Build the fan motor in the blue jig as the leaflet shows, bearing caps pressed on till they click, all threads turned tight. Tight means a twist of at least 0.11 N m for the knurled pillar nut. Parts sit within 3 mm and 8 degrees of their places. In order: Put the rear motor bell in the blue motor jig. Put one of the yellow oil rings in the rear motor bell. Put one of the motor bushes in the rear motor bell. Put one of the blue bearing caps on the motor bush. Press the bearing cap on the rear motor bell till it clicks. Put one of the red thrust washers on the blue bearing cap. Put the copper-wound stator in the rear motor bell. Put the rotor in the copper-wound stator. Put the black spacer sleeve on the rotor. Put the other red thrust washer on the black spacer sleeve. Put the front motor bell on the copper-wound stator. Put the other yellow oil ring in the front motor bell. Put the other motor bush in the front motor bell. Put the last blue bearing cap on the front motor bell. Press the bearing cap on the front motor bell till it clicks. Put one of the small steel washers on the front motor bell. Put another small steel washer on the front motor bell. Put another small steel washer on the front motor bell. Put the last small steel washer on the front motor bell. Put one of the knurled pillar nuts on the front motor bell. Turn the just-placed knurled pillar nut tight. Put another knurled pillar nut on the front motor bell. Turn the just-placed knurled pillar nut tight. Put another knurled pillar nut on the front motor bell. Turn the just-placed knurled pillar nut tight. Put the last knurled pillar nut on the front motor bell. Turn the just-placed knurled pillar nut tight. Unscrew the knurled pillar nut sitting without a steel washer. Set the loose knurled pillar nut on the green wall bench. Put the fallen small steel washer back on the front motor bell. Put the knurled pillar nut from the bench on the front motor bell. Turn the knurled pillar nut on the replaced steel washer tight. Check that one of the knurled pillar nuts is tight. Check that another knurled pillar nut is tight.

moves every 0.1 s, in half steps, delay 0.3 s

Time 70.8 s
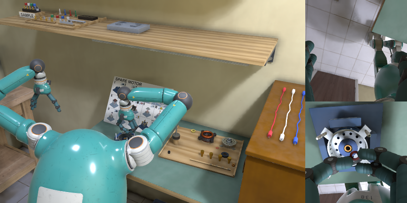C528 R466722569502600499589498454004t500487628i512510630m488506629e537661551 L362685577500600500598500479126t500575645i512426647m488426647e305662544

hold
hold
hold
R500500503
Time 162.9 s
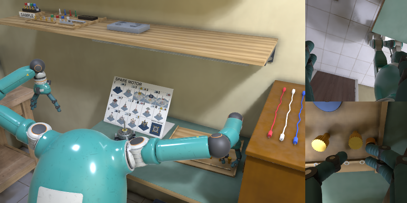C528 R596737532495599489592500461029t500477646i512523646m488522647e566668472 L362685577500600500598500479126t500575645i512426647m488426647e305662544

R489500502
R491500502
R496500501
hold
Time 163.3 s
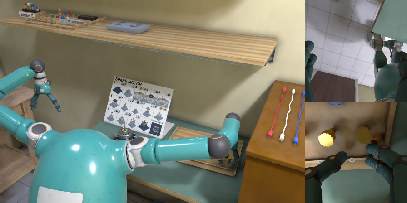C528 R593737532495599489592500462029t500477646i512523647m488522647e566668471 L362685577500600500598500479126t500575645i512426647m488426647e305662544

hold
R502492496501478499500
R506486492504458499500
R516490494503468500500
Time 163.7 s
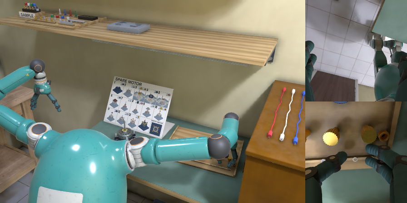C528 R592737532495599489593500463029t500477646i512523647m488522647e566668471 L362685577500600500598500479126t500575645i512426647m488426647e305662544

R523498501500488500500
R527500506
R528500505
R527500503
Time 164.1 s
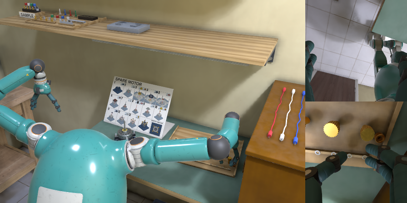C528 R596735531498599490598500482029t500477646i512523647m488522647e566667470 L362685577500600500598500479126t500575645i512426647m488426647e305662544

R525502504
R520504504
R513508502
R507506502
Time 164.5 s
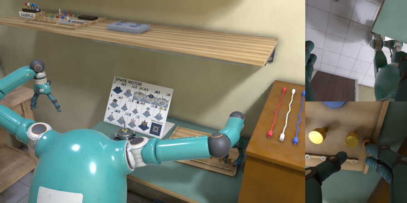C528 R601735532498599490598500481029t500477646i512523647m488522647e567668474 L362685577500600500598500479126t500575645i512426647m488426647e305662544

hold
hold
R499500499
hold
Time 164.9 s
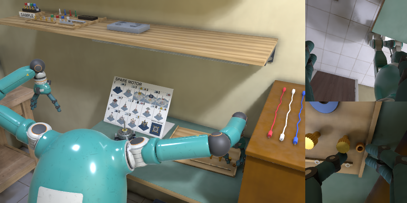C528 R603736533498599490598500481029t500477646i512523647m488522647e567668475 L362685577500600500598500479126t500575645i512426647m488426647e305662544

R500504500
R500506500
R500508500
R500508500
R500500500
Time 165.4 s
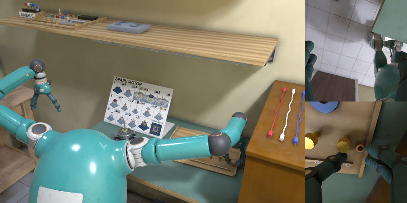C528 R603737532498599490598500481029t500477646i512523647m488522647e567668475 L362685577500600500598500479126t500575645i512426647m488426647e305662544

Ri500500499
hold
hold
hold
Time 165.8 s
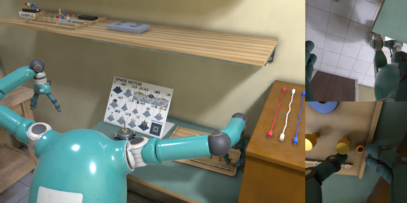C528 R603737532498599490598500481029t500477646i512523647m488522647e567668475 L362685577500600500598500479126t500575645i512426647m488426647e305662544

Ri500500501
hold
R497500500
R494500500
R493500501
R493500498
R493500498
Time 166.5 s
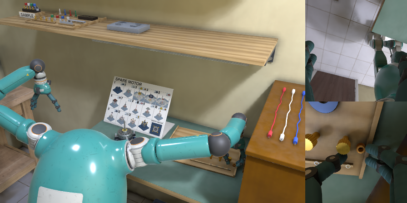C528 R602737532498599490598500481029t500477646i512523647m488522647e567668475 L362685577500600500598500479126t500575645i512426647m488426647e305662544

R492500499
R492500499
R493500498
R494500500
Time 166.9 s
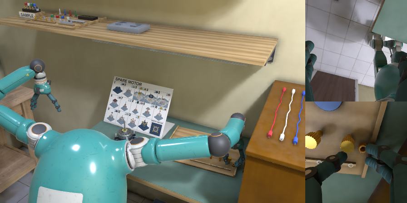C528 R600737532498599490598500481029t500477646i512523647m488522647e567667474 L362685577500600500598500479126t500575645i512426647m488426647e305662544

R494500500
hold
hold
R501500499
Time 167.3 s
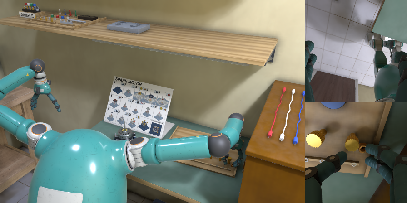C528 R599737532498599490598500481029t500477646i512523647m488522647e566667473 L362685577500600500598500479126t500575645i512426647m488426647e305662544

hold
R497500497
R492500497
R489500496
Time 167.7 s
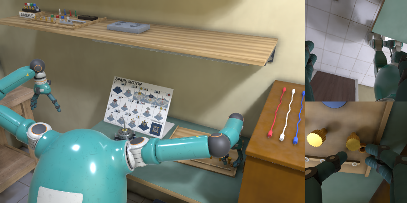C528 R599737532498599490598500481029t500477646i512523647m488522647e566667473 L362685577500600500598500479126t500575645i512426647m488426647e305662544

R489500499
R490500501
R492500499
R490500498
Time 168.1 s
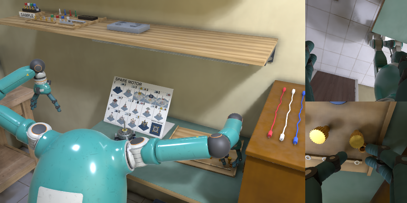C528 R597737531498599490598500481029t500477646i512523647m488522647e566667471 L362685577500600500598500479126t500575645i512426647m488426647e305662544

R493500498
hold
hold
R504476502504508496500i500499500m500499500
